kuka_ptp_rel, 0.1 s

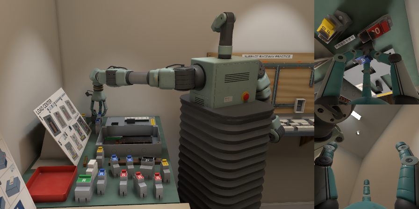R joints -19 20 -10 136 -151 -78 -24, 205 -202 345, -1 15 99, 90 -43 7, 142, tips 0 -82 147, 71 41 147, -71 41 147. L joints 85 40 -94 44 -117 98 -52, 620 436 68, 0 0 -100, 89 -45 0, 23, tips 0 19 146, 17 -9 147, -18 -10 146. Torso joints 388. Base. Camera -942 892 604, 84 -46 -29, -48 -88 1

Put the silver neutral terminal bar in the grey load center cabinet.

L: GRIP(25.9)
L: SET_thumb({thumb_x 0.0, thumb_y 1.0, thumb_z 0.3})
L: SET_index({index_x 1.9, index_y -0.7, index_z 0.3})
L: SET_middle({middle_x -1.4, middle_y -0.7, middle_z -0.2})
